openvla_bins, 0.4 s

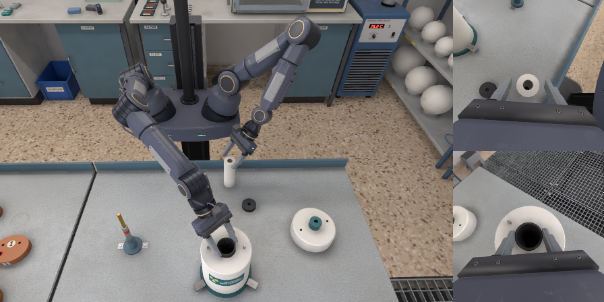R -2 289 909, 43 87 23, -74 48 -47, 56. L 14 35 1201, -54 76 36, -49 -63 60, 69. Base. Camera 1043, 1 -69 -72

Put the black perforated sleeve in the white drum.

128 128 128 128 128 128 180 128 128 128 128 128 128 67 128 128 128
